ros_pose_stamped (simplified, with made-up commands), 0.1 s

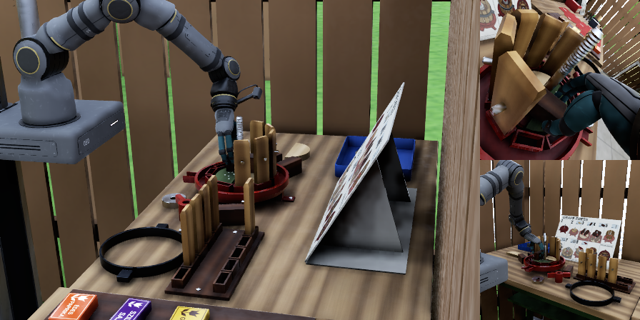R 516 47 93, 18 0 -98, 0 -100 0, 41, tips 12 12 104, 20 66 105, 6 66 105. Base. Camera 979 -1475 670, -26 90 -35, 96 27 -4
pose: {position: {x: 0.5165, y: 0.0465, z: 0.0926}, orientation: {x: 0.996, y: -0.001, z: 0.088, w: 0.001}}
gripper: {position: 0.0414}
thumb: {thumb_x: 0.0123, thumb_y: 0.0122, thumb_z: 0.1043}
index: {index_x: 0.0198, index_y: 0.0659, index_z: 0.1051}
middle: {middle_x: 0.0055, middle_y: 0.0665, middle_z: 0.1053}
base: {forward: 0.0000, left: 0.0000, turn_left: 0.000}

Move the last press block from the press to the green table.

pose: {position: {x: 0.5165, y: 0.0463, z: 0.0925}, orientation: {x: 0.996, y: -0.001, z: 0.089, w: 0.001}}
gripper: {position: 0.0346}
thumb: {thumb_x: 0.0123, thumb_y: 0.0172, thumb_z: 0.1044}
index: {index_x: 0.0198, index_y: 0.0609, index_z: 0.1051}
middle: {middle_x: 0.0055, middle_y: 0.0615, middle_z: 0.1053}
base: {forward: 0.0001, left: 0.0001, turn_left: 0.000}
